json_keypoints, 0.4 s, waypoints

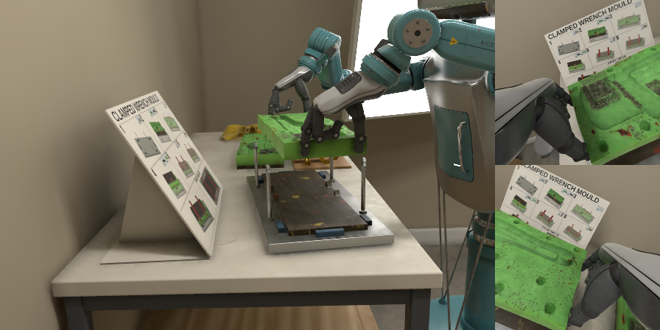R 621 74 978, -1 32 -95, 100 -4 -2, 52, tips 1 3 123, 11 95 124, 6 44 72. L 598 448 979, 2 -33 -94, -99 -14 3, 52, tips 2 -3 123, 11 -96 124, 6 -44 72. Base. Camera 764 1198 1136, -2 -97 -24, -100 4 -5
{"right": {"points": [622.1, 35.6, 1091.5, 585.5, 75.8, 978.7, 657.0, 73.1, 977.2], "thumb": [0.8, 2.9, 123.2], "index": [11.2, 95.4, 124.5], "middle": [6.2, 43.5, 72.3]}, "left": {"points": [595.7, 487.3, 1091.7, 562.3, 442.7, 979.5, 633.7, 452.6, 977.5], "thumb": [2.3, -2.7, 123.4], "index": [11.1, -96.0, 124.4], "middle": [6.2, -43.7, 72.3]}, "base": [0.0, 0.0, 0.000]}

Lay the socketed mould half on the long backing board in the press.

{"right": {"points": [614.4, 41.5, 1016.3, 578.5, 83.5, 903.9, 649.7, 82.0, 903.2], "thumb": [15.6, 1.5, 125.0], "index": [15.6, 92.1, 125.9], "middle": [6.1, 43.5, 72.1]}, "left": {"points": [596.2, 473.5, 1015.8, 562.7, 428.4, 903.7, 634.6, 436.2, 902.4], "thumb": [15.6, -0.6, 124.8], "index": [15.6, -92.8, 125.5], "middle": [6.2, -43.7, 72.1]}}
